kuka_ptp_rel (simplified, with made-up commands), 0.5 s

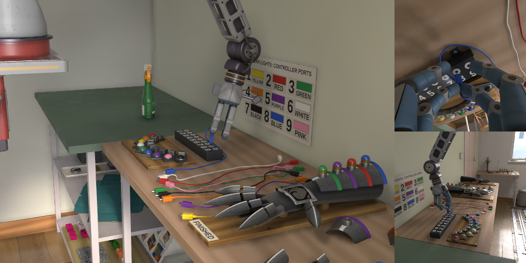R joints -8 72 79 2 47 123, 698 84 73, -29 -2 -96, -43 -89 15, 26, tips 18 -21 147, 18 21 147, -18 6 144, -18 -8 144. Torso joints 599. Base. Camera 81 -1144 451, 39 88 -26, 92 -40 1

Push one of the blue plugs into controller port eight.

PTP_REL {A1 0.00, A2 1.36, A3 -0.95, A4 0.02, A5 -0.40, A6 -0.02}
GRIP(26.2)
